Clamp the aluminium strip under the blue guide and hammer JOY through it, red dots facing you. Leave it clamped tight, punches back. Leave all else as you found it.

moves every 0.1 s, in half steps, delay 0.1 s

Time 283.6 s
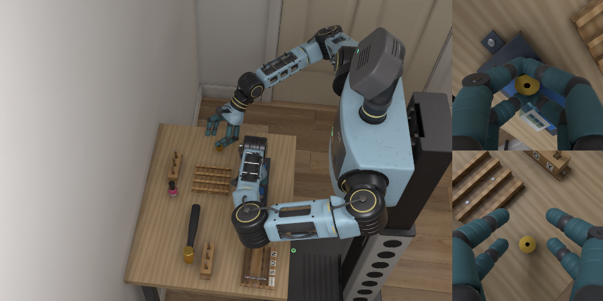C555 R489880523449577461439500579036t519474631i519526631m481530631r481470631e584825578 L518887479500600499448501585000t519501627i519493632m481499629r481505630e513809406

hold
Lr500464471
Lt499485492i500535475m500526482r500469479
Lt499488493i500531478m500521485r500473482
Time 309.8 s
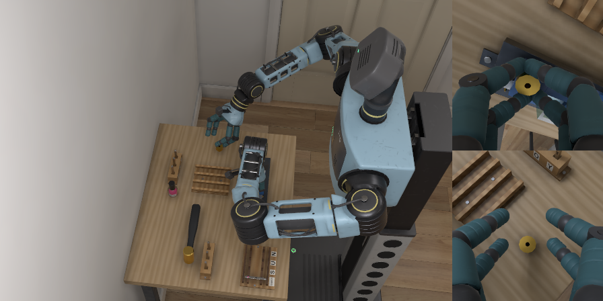C555 R489880522449577461439500579036t519474631i519526631m481530631r481470631e584825578 L518887479500600500469500595000t519508629i519491630m481495628r481510631e513808406

L499498498m500489504
Lm500492502
Lm500497500
L504498499500476500500i500499500m500500499e499498504
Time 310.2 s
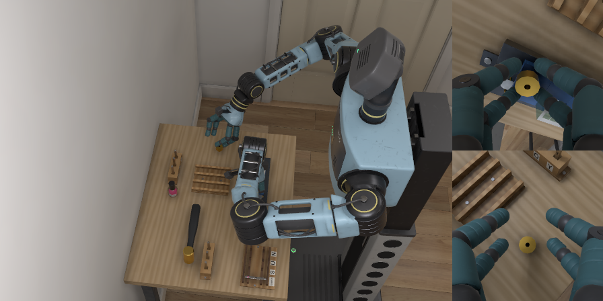C555 R489881522449577461439500579036t519474631i519526631m481530631r481470631e584825578 L517887478500600499469501595012t519514631i519486631m481484632r481515631e513808406

L503498497500430500500
L501498498500388500500m500501500
L501500498500364500500
L502500499500358500500
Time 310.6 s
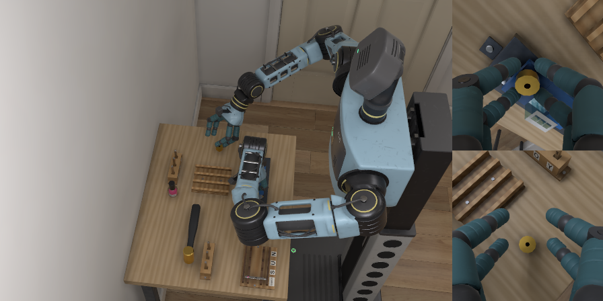C555 R489880522449577461439500579036t519474631i519526631m481530631r481470631e584825578 L517887478500600499427501568013t519514631i519485631m481485631r481515631e513809406

L501500498500356500500
L502500499500354500500
L501500498501354502500e509522494
L501500498500354500500
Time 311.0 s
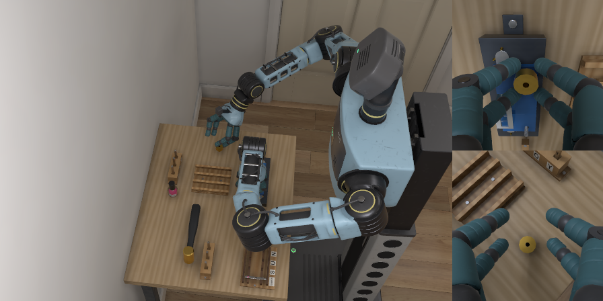C555 R489880522449577461439500579036t519474631i519526631m481530631r481470631e584825578 L517887478500600500402500481013t519514631i519485631m481485631r481515631e515814404

L501498498500354500500
L501498498500354500500
L501500498500354500500
L504500499500354500500
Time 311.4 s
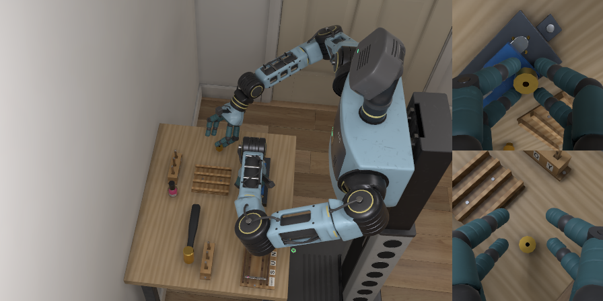C555 R489880522449577461439500579036t519474631i519526631m481530631r481470631e584825578 L517887478501600500439500420013t519514631i519485631m481485631r481515631e517819403

L503500497500354500500
L501500498500354500500
L501500498501356502500
L501500498501356502500e520532499
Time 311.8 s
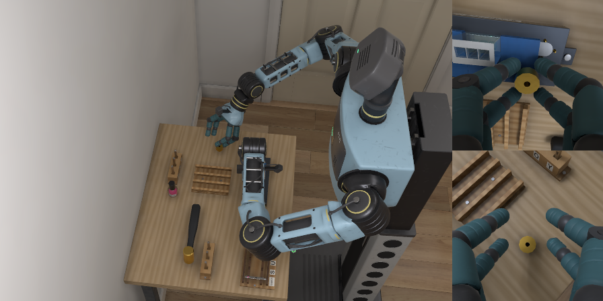C555 R489880522449577461439500579036t519474631i519526631m481530631r481470631e584825578 L517887478501600501518500402013t519514631i519485631m481485631r481515631e521826402

L501498498500354500500
L501498498500354500500
L502500499500354500500
L504500499500354500500
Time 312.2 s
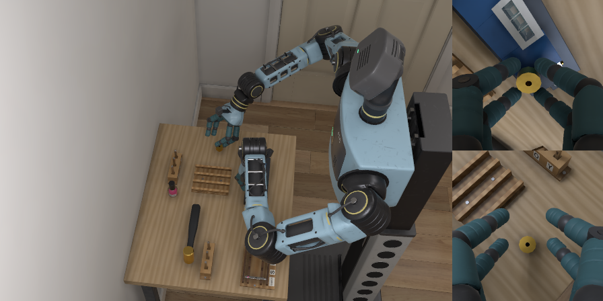C555 R489880522449577461439500579036t519474631i519526631m481530631r481470631e584825578 L517887478500600500585500448013t519514631i519485631m481485631r481515631e525831402

L504500499500354500500e533536508
L503500497501354502500
L501500498499356502500
L501500498498356501500
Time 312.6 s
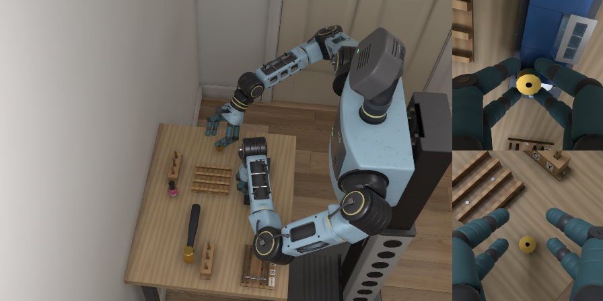C555 R489880522449577461439500579036t519474631i519526631m481530631r481470631e584825578 L518887478500600500596500528013t519514631i519485631m481485631r481515631e531838403

L501498498500354500500e540536516
L502498499500354500500
L502500499501354502500
L501500498499380502500
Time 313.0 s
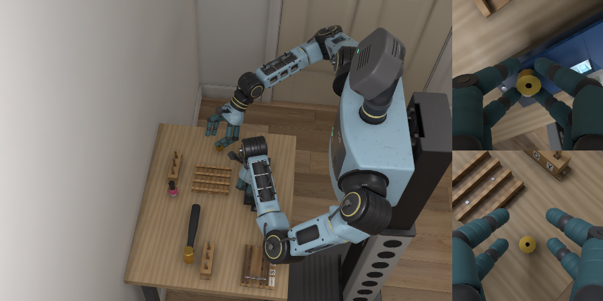C555 R489881522449577461439500579036t519474631i519526631m481530631r481470631e584825578 L517887479500600500544500590013t519514631i519485631m481485631r481515631e538844406

L503500497499424502500
hold
hold
hold
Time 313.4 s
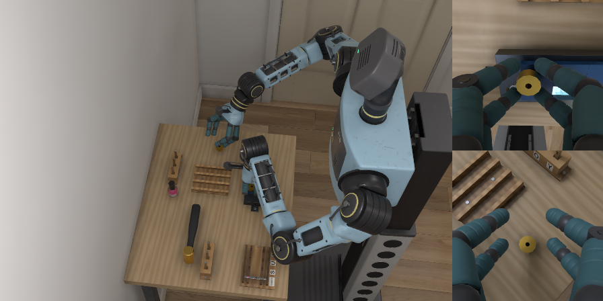C555 R489880522449577461439500579036t519474631i519526631m481530631r481470631e584825578 L517887478500600499511501599013t519514631i519485631m481485631r481515631e542846407

hold
Lt500495500i500505500m500505500r500496500
hold
L502500499t500495500i500505500m500505500r500496500
Lt500495500i500505500m500505500r500496500
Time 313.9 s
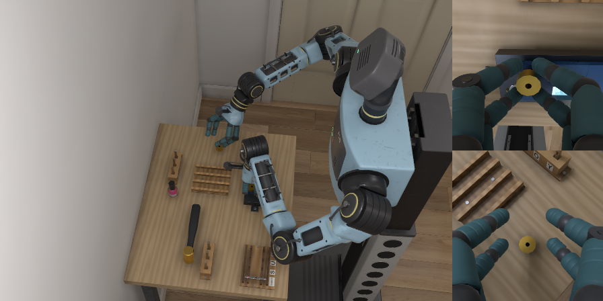C555 R489880522449577461439500579036t519474631i519526631m481530631r481470631e584825578 L518887478499600499512501599005t519510631i519489631m481489631r481512631e542846407

Lt500495500i500505500m500505500r500496500
Lt500496500i500505500m500505500r500495500
Lt500495497i500509495m500510495r500491496
Lt500488493i500520488m500521488r500480489
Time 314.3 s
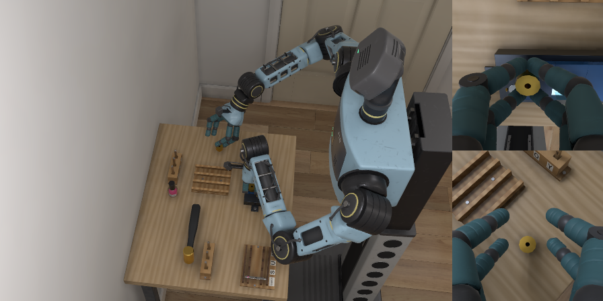C555 R489880522449577461439500579036t519474631i519526631m481530631r481470631e584825578 L518887479499600499512501599000t519506631i519493632m481493632r481509631e542846407

L501500498500508500500t500486493i500521488m500521488r500480489
L501498498500546500500t500484492i500523487m500522487r500478488e477484492
L501498498500590500500t500482490i500527484m500526484r500475485
L499498498500626500500t500480489i500530480m500529481r500472482
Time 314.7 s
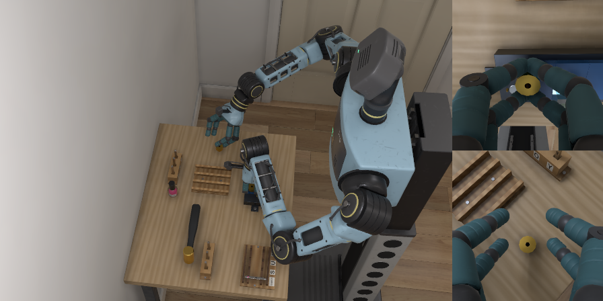C555 R489880522449577461439500579036t519474631i519526631m481530631r481470631e584825578 L518887479499600499524501597000t519503630i519495630m481497629r481504629e540845406

L499498498502640499500t500480487i500532477m500530478r500471479
L499498498501646498500t499478485i500534473m500532474r500468475e452460484
L499498498499646498500t499477484i500536470m500533472r500466473
L499498498500646500500
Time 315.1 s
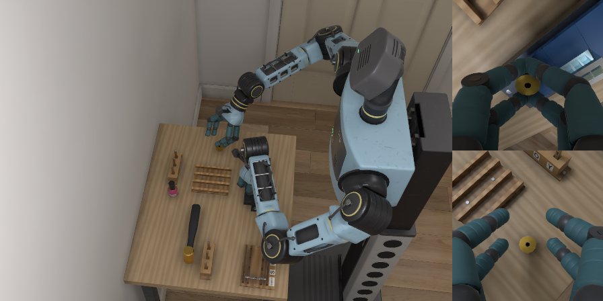C555 R489880522449577461439500579036t519474631i519526631m481530631r481470631e584825578 L518887479499600500586501551000t519502629i519495630m481498629r481505629e532839404

L499498498500646500500
L501498498502646499500i500537470m500533473
L501498498499646498500e463458494
L501498498499646498500
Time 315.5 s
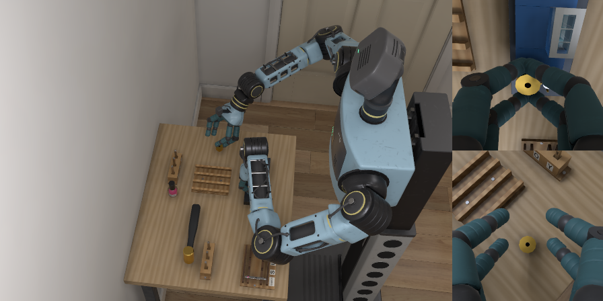C555 R489880522449577461439500579036t519474631i519526631m481530631r481470631e584825578 L518888479499600500596501471000t519501629i519494631m481498629r481505630e526833402

L499498498499646498500
L499498498500646500500
L499498498500646500500t500480487
L499498498500646500500
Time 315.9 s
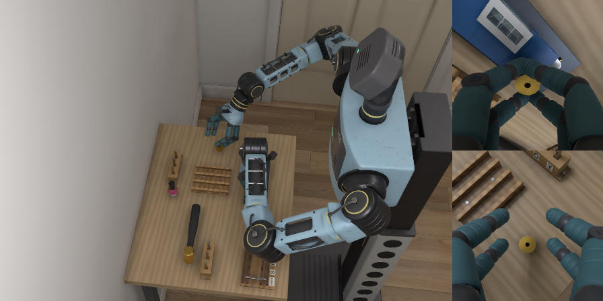C555 R489880522449577461439500579036t519474631i519526631m481530631r481470631e584825578 L518888479500600500543500410000t519500627i519494632m481498629r481506630e521826402

L499498498499646498500e474458505
L501498498499646498500t499480487i500539468
L501498498500646500500
L501498498502646499500
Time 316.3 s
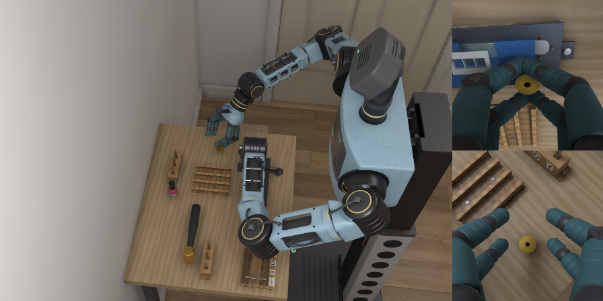C555 R489881523449577461439500579036t519474631i519526631m481530631r481470631e584825578 L518888479500600500462500408000t519500627i519492632m481499629r481506630e518820403

L501498498500646500500
L501498498500646500500r500464471
L501498498500646500500
L501498498500646500500
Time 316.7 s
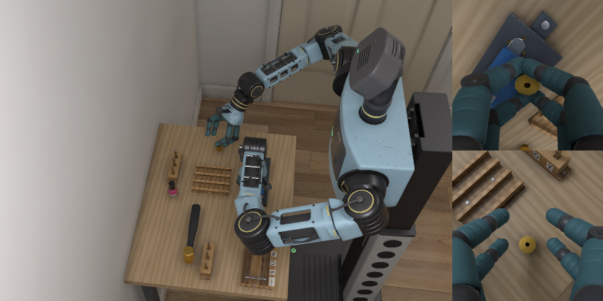C555 R489880523449577461439500579036t519474631i519526631m481530631r481470631e584825578 L518888479500600500406500467000t519499627i519492632m481499629r481506631e515815404

L499498498500646500500e487464512
L499498498500646500500
L501498498500646500500
L501498498500646500500
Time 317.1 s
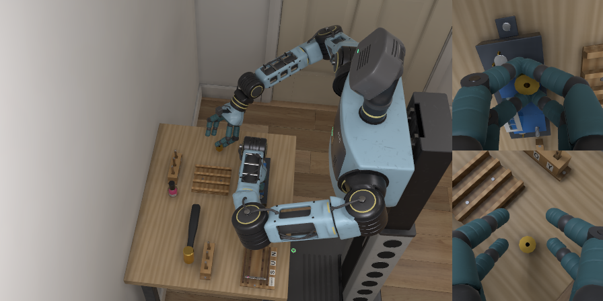C555 R489880523449577461439500579036t519474631i519526631m481530631r481470631e584825578 L518888479500600500417500556000t519499627i519492633m481500628r481508631e513810406

L503498495500638500500m500531474r500462470
L501498498500600500500
hold
L499498498500520500500m500528477
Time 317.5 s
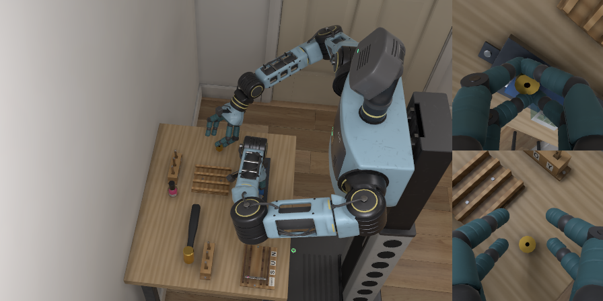C555 R489880522449577461439500579036t519474631i519526631m481530631r481470631e584825578 L518888479500600499464501593000t519499627i519492633m481502627r481508631e513807407

hold
hold
Lr500461469
Lt499484489i500537471m500525480r500463472
Lt499495497i500522485m500510493r500478486
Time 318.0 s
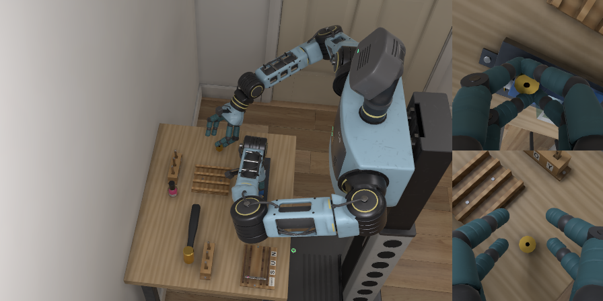C555 R489880522449577461439500579036t519474631i519526631m481530631r481470631e584825578 L518887479500600499469501595000t519499627i519492633m481502627r481510632e513807407

Lt500510502i500502496m500491502r500497496
Lt500515504i500494499m500484505r500505499
Lm500485505
Lm500487503
Lm500490502
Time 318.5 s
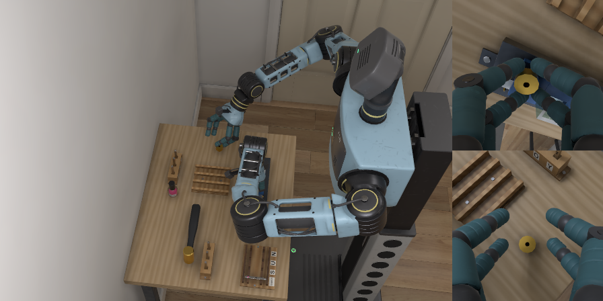C555 R489880523449577461439500579036t519474631i519526631m481530631r481470631e584825578 L518887479500600499469501595010t519513631i519487631m481489630r481514631e513807407

Lm500496501
L504498499500474500500m500500501
L504498499500430500500m500502500
L503498497500390500500
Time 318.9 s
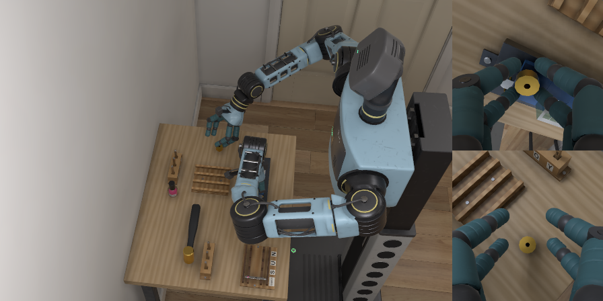C555 R489880522449577461439500579036t519474631i519526631m481530631r481470631e584825578 L518887479500600499457501590013t519515631i519486631m481485632r481515631e513808407

L501500496500366500500e506520492
L501500498500358500500
L501500498501354502500
L502500499501354502500
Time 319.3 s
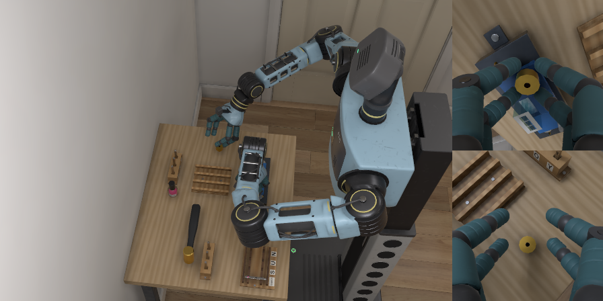C555 R489880522449577461439500579036t519474631i519526631m481530631r481470631e584825578 L518887478501600499410501543013t519515631i519486631m481485632r481515631e514811405

L501500498500354500500
L501500498500354500500
L501500498500354500500e511526493
L502500499500354500500
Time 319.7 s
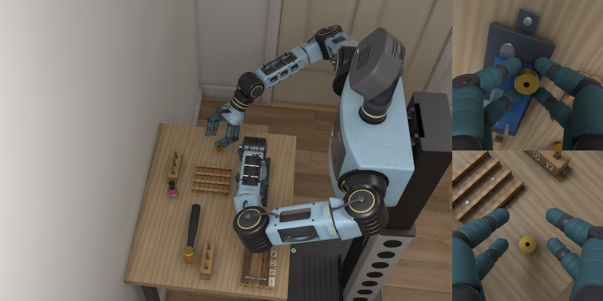C555 R489880522449577461439500579036t519474631i519526631m481530631r481470631e584825578 L518887478501600500408501461013t519515631i519486631m481486631r481515631e516817403

R502498499 L502498499500354500500
L501498498500354500500
L501498498500354500500
L501500498500354500500
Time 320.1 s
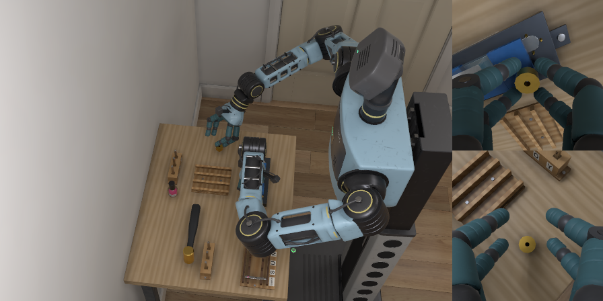C555 R489880523449577461439500579036t519474631i519526631m481530631r481470631e584825578 L518887479501600500467500406013t519515631i519486631m481486631r481515631e519822402

L503500497500354500500
L503500497500354500500e522532498
L503500497501354502500
L502500499501356502500
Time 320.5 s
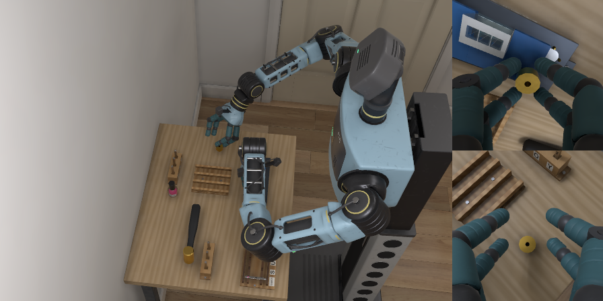C555 R489880523449577461439500579036t519474631i519526631m481530631r481470631e584825578 L518887478501600500548500412013t519515631i519486631m481486631r481515631e522828402

L501500498501356502500
L501498498500354500500
L501498498500354500500e531536506
L502500499500354500500
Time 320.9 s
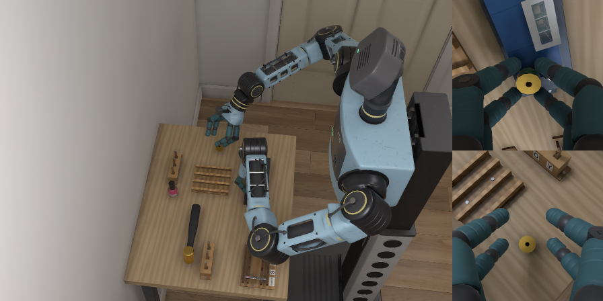C555 R489880523449577461439500579036t519474631i519526631m481530631r481470631e584825578 L518887478500600500597500476013t519515631i519486631m481486631r481515631e528834402

L502500499499356502500
L502500499499354502500
L502500499501354502500e539536514
L503500497500354500500
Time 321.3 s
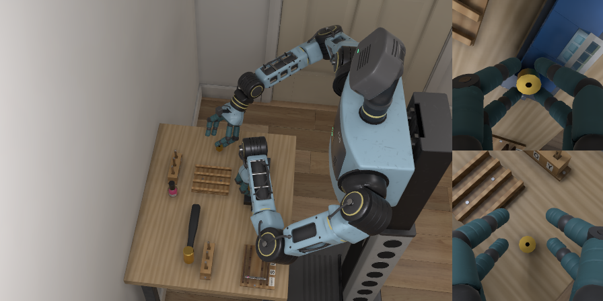C555 R489880523449577461439500579036t519474631i519526631m481530631r481470631e584825578 L518887479500600500583500556013t519514631i519486631m481486631r481515631e534840404

L503500497500356500500
L503500497500380500500
L501500498499424502500
hold
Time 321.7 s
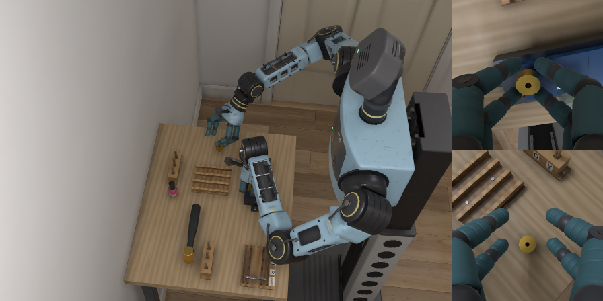C555 R489880523449577461439500579036t519474631i519526631m481530631r481470631e584825578 L518887478500600500516500599013t519515631i519486631m481486631r481515631e541846407

hold
L502498499500498500500
hold
Lt500495500i500506500m500506500r500495500
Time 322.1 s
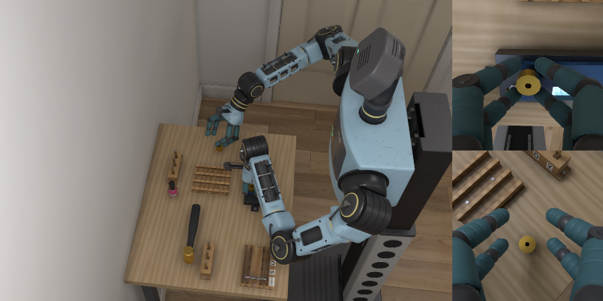C555 R489880523449577461439500579036t519474631i519526631m481530631r481470631e584825578 L518887479500600499511501599013t519515631i519486631m481486631r481515631e541846407

L501500498
Lt500495500i500506500m500506500r500495500
L501500498t500495500i500506500m500506500r500495500
Lt500495500i500505500m500501500r500495500
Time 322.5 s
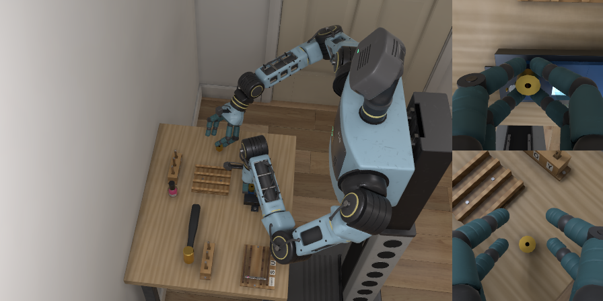C555 R489880523449577461439500579036t519474631i519526631m481530631r481470631e584825578 L518887478500600499511501599000t519508631i519492631m481491632r481510631e541846407

Lt500496500r500494500
L502500499500508500500t500493496i500512494m500513494r500489495
L501500498500542500500t500486492i500523487m500524487r500479488e479486491
L501500498500584500500t500485492i500524486m500525487r500479487
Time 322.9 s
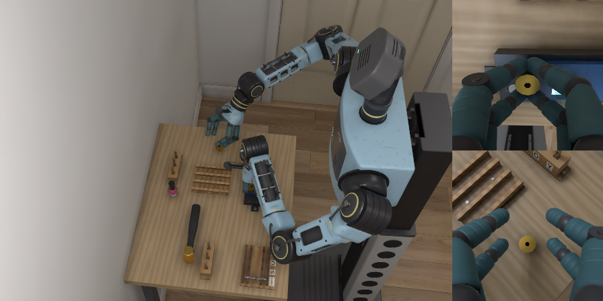C555 R489880523449577461439500579036t519474631i519526631m481530631r481470631e584825578 L518888479500600499517501598000t519505630i519494631m481494631r481506631e541845407

L501498498502616499500t500483491i500527483m500526484r500476485
L499498498502622499500t499481489i500530480m500529481r500472481
L501498498502590499500t499479488i500533477m500531478r500468478
L501498498500550500500t499479486i500534473m500532475r500467475
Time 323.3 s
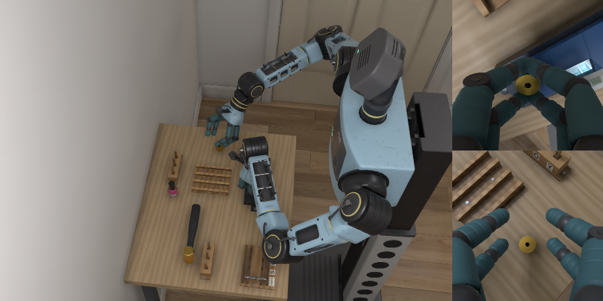C555 R489880523449577461439500579036t519474631i519526631m481530631r481470631e584825578 L518888478500600500574500567000t519502629i519495631m481499630r481505631e535841404

Lt500477485i500538469m500534472r500464471
hold
Lr500463470
Li500539468
Lt499481487i500535472m500530476r500466474
Lt499497496i500516488m500511491r500485489
Lt499516502i500490498m500485501r500510499
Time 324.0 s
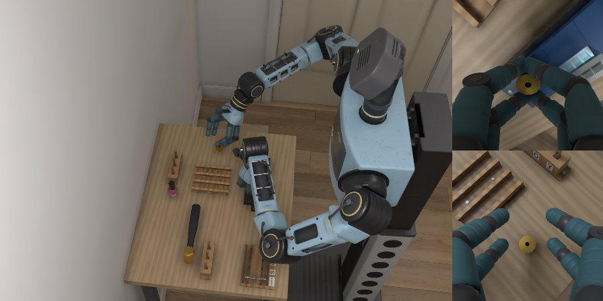C555 R489880523449577461439500579036t519474631i519526631m481530631r481470631e584825578 L518888478500600500577501564000t519503629i519494632m481499629r481507631e534840404

Lt499521502i500480499m500475502r500519500
Lt500520503i500481501
Lm500485501
hold
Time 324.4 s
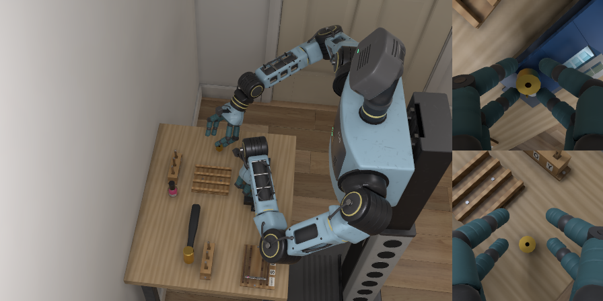C555 R489880523449577461439500579036t519474631i519526631m481530631r481470631e584825578 L518887478500600500577501564030t519524631i519477631m481478631r481523631e534840404

hold
L501494498
L501486498
L500478500505500503500
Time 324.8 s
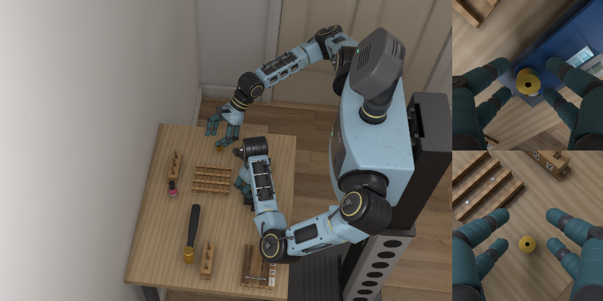C555 R489880523449577461439500579036t519474631i519526631m481530631r481470631e584825578 L518887478500600499577501564035t519526631i519474631m481474631r481526631e534840404

L500474500513500509500
L499476502521500517500e500500463
L499482502530500525500
L499488502535500528500
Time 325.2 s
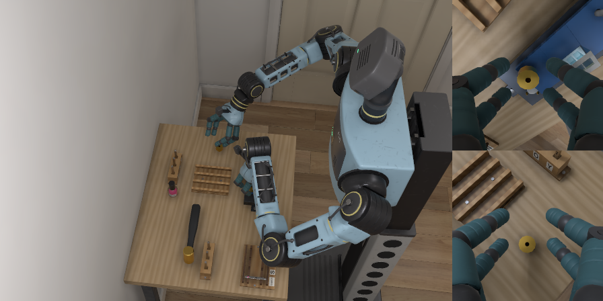C555 R489880523449577461439500579036t519474631i519526631m481530631r481470631e584825578 L517883479492599509577500564035t519526631i519474631m481474631r481526631e534840399

L499496502538500531500
L499502502537500529500
L497508503535500528500
L499510502529500523500
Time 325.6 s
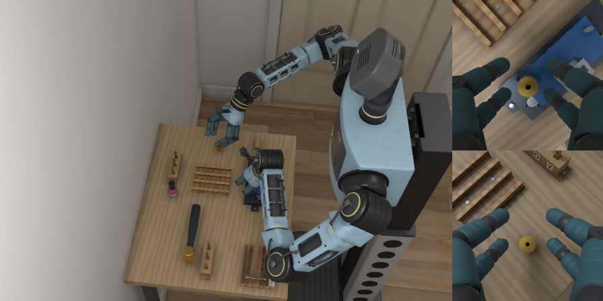C555 R489880523449577461439500579036t519474631i519526631m481530631r481470631e584825578 L516883481476592529577500564035t519526631i519474631m481474631r481526631e538842389

L501512502521500517500
L502508499513500511500
L502504499508500506500
hold
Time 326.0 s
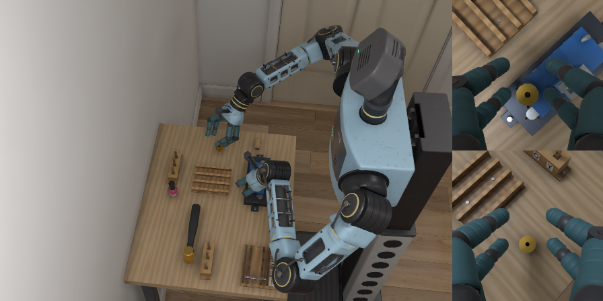C555 R489880523449577461439500579036t519474631i519526631m481530631r481470631e584825578 L516884481468587538577500564035t519526631i519474631m481474631r481526631e542843384

hold
L501500498
hold
Lm500508500r500492500
Lm500513498r500487498
Lm500515496r500485496
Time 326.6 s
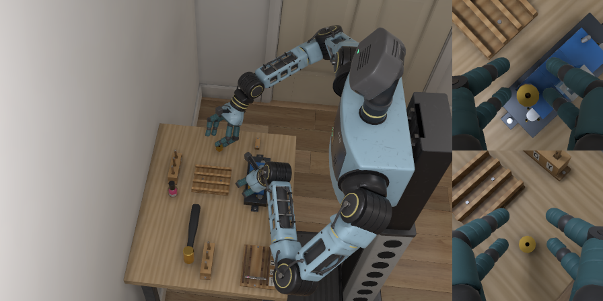C555 R489880523449577461439500579036t519474631i519526631m481530631r481470631e584825578 L516884481468586539577500564035t519526631i519474631m481477631r481522631e542843384

Lm500515495r500495499
Lm500515495r500491500
Lm500515494r500487497
Lr500486496
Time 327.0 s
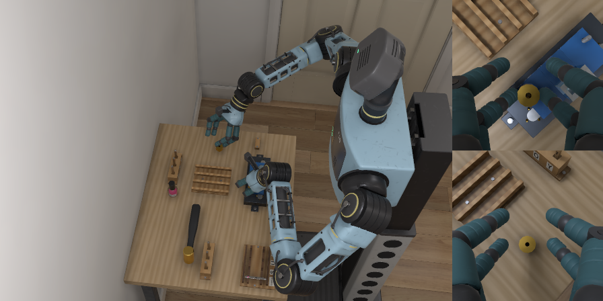C555 R489880523449577461439500579036t519474631i519526631m481530631r481470631e584825578 L516884481468586539577500564035t519526631i519474631m481483630r481519632e542843384

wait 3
L502498499500504500500
L502498499500510500500
L502498499500520500500
L504500499501530502500
